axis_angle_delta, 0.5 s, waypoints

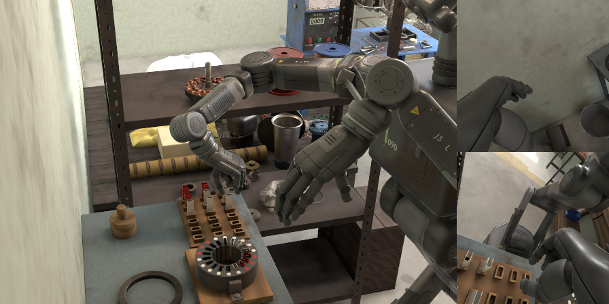R 375 -290 111, 1 1 -100, -94 33 -1, 13, tips 15 27 125, 15 67 125, 7 44 74, -10 40 66, -22 39 60. L 424 239 432, 0 0 -100, -100 0 0, 96, tips 15 12 123, 21 -106 124, 4 -106 125, -13 -107 122, -28 -104 102. Camera 806 901 964, -29 -81 -50, -94 34 0

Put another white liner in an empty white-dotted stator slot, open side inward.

right position: -1.7 -5.4 -2.7; rotation: -0.03 0.04 1.00 13.6; gripper: 1.2; thumb: 0.0 0.0 0.0; index: 0.0 0.0 0.0; middle: 0.0 0.0 0.0; ring: -0.1 0.0 -0.1; little: 0.0 0.0 0.0
left position: 0.0 0.0 0.0; rotation: 0.80 -0.22 -0.56 0.1
